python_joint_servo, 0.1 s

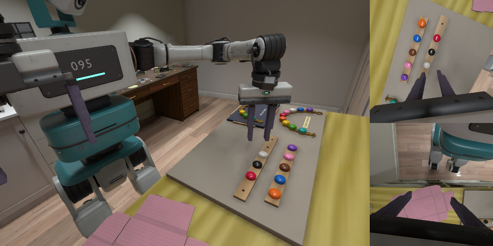R joints 108 41 -76 126 -63 102 -91, 305 -139 1053, 0 0 -100, 0 100 0, 128. L joints 78 60 -74 97 -95 97 -17, 469 343 904, -1 0 -100, -80 -61 1, 38. Torso joints 334. Base. Camera 666 -126 1221, -67 58 -47, 69 71 -10
right.servo_j([1.893, 0.716, -1.332, 2.192, -1.104, 1.781, -1.585])
right.gripper.move(0.128)
left.servo_j([1.368, 1.052, -1.287, 1.695, -1.652, 1.695, -0.297])
left.gripper.move(0.038)
torso.move(0.334)
base.move(0.000, 0.000, 0.000)

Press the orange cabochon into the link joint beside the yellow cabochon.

right.servo_j([1.889, 0.718, -1.333, 2.196, -1.106, 1.778, -1.585])
left.servo_j([1.389, 0.842, -1.293, 1.545, -1.699, 1.705, -0.297])
torso.move(0.336)
